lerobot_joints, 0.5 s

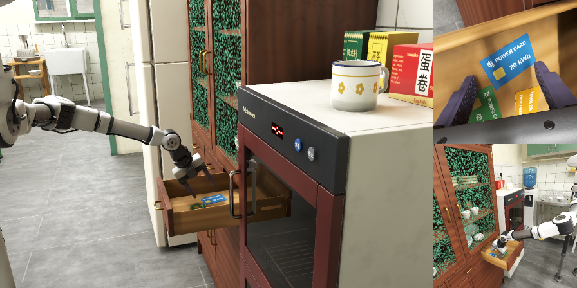R joints -36 81 110 76 93 39 93, 893 -92 49, 35 -33 -88, 62 -62 48, 70. Torso joints 629. Camera -181 -777 641, 82 48 -32, 49 -87 -3
{"j1.pos": -35.9, "j2.pos": 81.0, "j3.pos": 110.4, "j4.pos": 75.7, "j5.pos": 92.7, "j6.pos": 39.4, "j7.pos": 93.3, "grip.pos": 64, "t1.pos": 629.0}

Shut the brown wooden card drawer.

{"j1.pos": -44.8, "j2.pos": 88.9, "j3.pos": 108.2, "j4.pos": 90.8, "j5.pos": 93.0, "j6.pos": 41.6, "j7.pos": 87.4, "grip.pos": 35, "t1.pos": 628.9}
